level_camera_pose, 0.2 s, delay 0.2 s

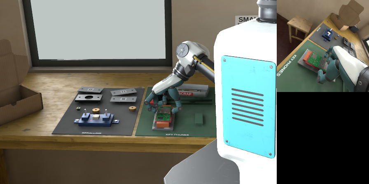R 57 614 1259, -1 99 -12, -99 0 12, 32, tips 16 14 109, 16 78 108, 6 45 64, -10 42 58, -22 41 52. Base. Camera 1429, -2 39 92, 100 5 0
R514653565499599488401500512032t500500500i500500500m500500500r500500500l500500500 B500500500

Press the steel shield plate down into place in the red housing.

R514647565499599488401500512031t500501499m500499508r500499504l500499503
